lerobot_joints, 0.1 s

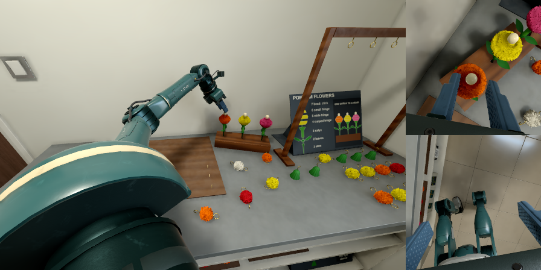R joints 144 35 -112 97 -47 97 -123, 388 -151 374, 0 0 -100, 0 -100 0, 110. L joints 65 69 -39 63 -98 77 -21, 559 579 212, 58 -9 -81, -15 -99 1, 34. Torso joints 347. Base. Head 55 32. Camera 81 73 496, 49 69 -54, 82 -58 0
{"right_j1.pos": 143.6, "right_j2.pos": 34.7, "right_j3.pos": -111.6, "right_j4.pos": 97.1, "right_j5.pos": -46.6, "right_j6.pos": 97.2, "right_j7.pos": -123.3, "right_grip.pos": 100, "left_j1.pos": 65.3, "left_j2.pos": 69.3, "left_j3.pos": -39.2, "left_j4.pos": 63.3, "left_j5.pos": -97.6, "left_j6.pos": 76.8, "left_j7.pos": -21.2, "left_grip.pos": 31, "t1.pos": 347.2, "forward.pos": 0.0, "left.pos": 0.0, "turn_left.pos": 0.0, "pan.pos": 54.7, "tilt.pos": 32.4}

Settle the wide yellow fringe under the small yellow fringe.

{"right_j1.pos": 143.6, "right_j2.pos": 34.8, "right_j3.pos": -111.6, "right_j4.pos": 97.2, "right_j5.pos": -46.6, "right_j6.pos": 97.2, "right_j7.pos": -123.3, "right_grip.pos": 100, "left_j1.pos": 59.2, "left_j2.pos": 78.4, "left_j3.pos": -37.4, "left_j4.pos": 72.9, "left_j5.pos": -91.2, "left_j6.pos": 75.6, "left_j7.pos": -18.5, "left_grip.pos": 43, "t1.pos": 347.2, "forward.pos": 0.1, "left.pos": 0.1, "turn_left.pos": 0.0, "pan.pos": 54.7, "tilt.pos": 32.4}
